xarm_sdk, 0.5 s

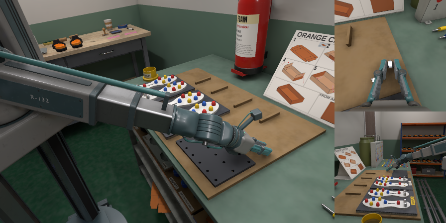R 718 345 31, 60 54 -59, 67 -74 0, 18. Base. Camera 740 -208 525, -46 70 -54, 87 47 -12
arm.set_servo_cartesian([717.8, 345.4, 30.7, 179.9, -54.0, 42.0])
arm.set_gripper_position(156)
base.move(0.0, 0.0, 0.0)

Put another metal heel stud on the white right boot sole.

arm.set_servo_cartesian([715.9, 348.4, 41.2, 178.5, -53.8, 44.1])
arm.set_gripper_position(0)
base.move(0.1, 0.0, 0.0)
